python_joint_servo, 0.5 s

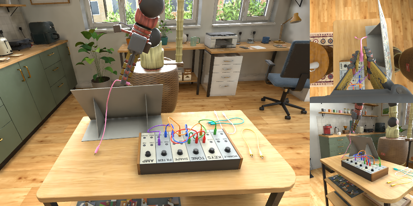R joints 0 6 25 96 -30 57 -72, 561 -114 337, -1 -42 -91, -100 1 1, 10. Torso joints 246. Base. Camera 1210 -8 576, -88 1 -48, 3 100 -4
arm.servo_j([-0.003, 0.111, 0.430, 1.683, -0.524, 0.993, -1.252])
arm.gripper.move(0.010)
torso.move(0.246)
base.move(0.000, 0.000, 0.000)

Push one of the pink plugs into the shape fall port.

arm.servo_j([-0.246, 0.264, 0.464, 1.575, -0.690, 1.131, -0.926])
arm.gripper.move(0.007)
